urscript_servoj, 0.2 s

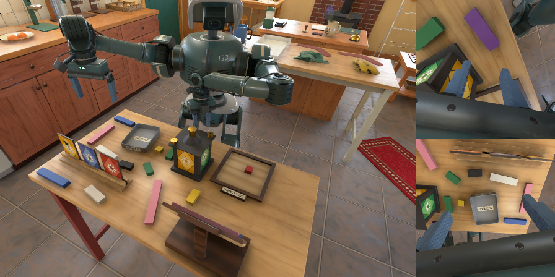R joints 123 57 -97 92 -70 110 -142, 440 -321 1121, 0 0 -100, 0 -100 0, 110. L joints 99 10 -95 128 -88 87 -32, 259 2 919, 9 6 -99, -52 85 0, 46. Torso joints 344. Base. Camera 1040 135 1510, -76 -10 -64, -16 99 3
servoj([2.1514, 0.9883, -1.6907, 1.6081, -1.2299, 1.9220, -2.4794]) # right
rq_move(0) # right
servoj([1.7329, 0.1822, -1.6608, 2.2292, -1.5396, 1.5179, -0.5565]) # left
rq_move(148) # left
set_torso([0.344])
set_base([0.000, 0.000, 0.0000])

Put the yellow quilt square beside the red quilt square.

servoj([1.7085, 0.0186, -1.6504, 2.0617, -1.5232, 1.5115, -0.4027]) # left
